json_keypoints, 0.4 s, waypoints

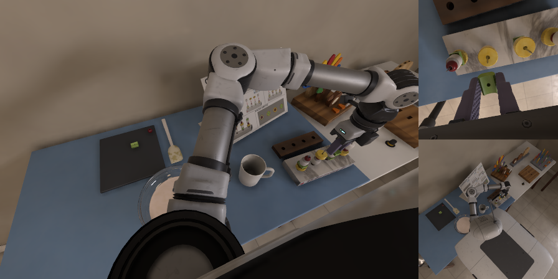R 377 -517 158, 0 1 -100, -4 -100 -1, 23. Base. Head -22 52. Camera 239 -28 606, 57 -23 -79, -38 -93 0
{"arm": {"points": [376.5, -518.0, 278.2, 377.9, -495.4, 158.5, 376.0, -538.1, 158.0]}, "base": [0.0, 0.0, 0.000], "head": [-0.385, 0.908]}

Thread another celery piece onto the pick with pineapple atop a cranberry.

{"arm": {"points": [377.4, -519.9, 278.2, 378.9, -499.1, 158.3, 377.1, -539.6, 158.1]}, "base": [-0.5, -0.4, 0.000]}
